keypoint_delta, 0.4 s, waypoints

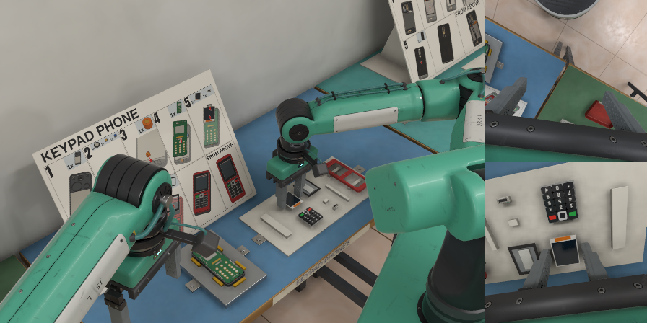R 106 963 1027, 0 100 0, -73 0 -69, 45. L -129 720 558, 0 100 0, -46 0 -89, 110. Camera 987, 0 64 77, 100 0 0

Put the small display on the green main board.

R501500499495500497504501506 L500500500500500500500500500
